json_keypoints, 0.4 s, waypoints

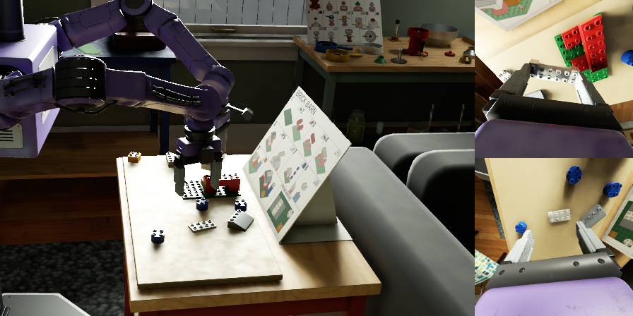R 507 -209 129, 0 0 -100, 91 42 0, 83. L 562 74 90, 0 0 -100, -44 -90 0, 89. Base. Camera 444 -1608 837, 10 91 -41, 99 -8 7
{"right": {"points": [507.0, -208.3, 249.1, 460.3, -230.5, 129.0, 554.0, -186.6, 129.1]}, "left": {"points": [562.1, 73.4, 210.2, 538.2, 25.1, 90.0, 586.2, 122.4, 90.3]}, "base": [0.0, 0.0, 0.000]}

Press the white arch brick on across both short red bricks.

{"right": {"points": [507.2, -208.3, 249.2, 460.5, -230.5, 129.2, 554.2, -186.7, 129.2]}, "left": {"points": [572.9, 30.4, 217.1, 528.7, 14.1, 97.0, 617.5, 47.6, 97.2]}, "base": [-0.1, 0.0, 0.000]}
